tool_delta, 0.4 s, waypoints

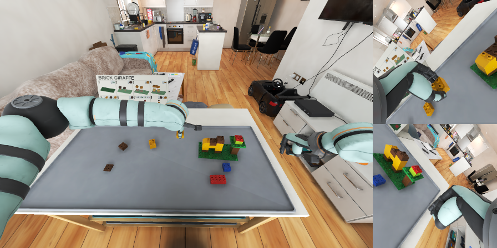R 360 396 272, 0 100 1, -10 -1 99, 0, tips 17 37 68, 14 40 104, 5 37 62. L -27 409 383, 0 100 0, 1 0 -100, 30, tips 12 -17 105, 18 -59 106, 3 -60 105. Base. Head 0 31. Camera 554, 0 68 73, 100 0 0

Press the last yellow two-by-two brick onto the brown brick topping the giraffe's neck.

R500500500t500500500i500501501m500500500 L646504475501501510498t500498500i500501500m500501500 B500500500
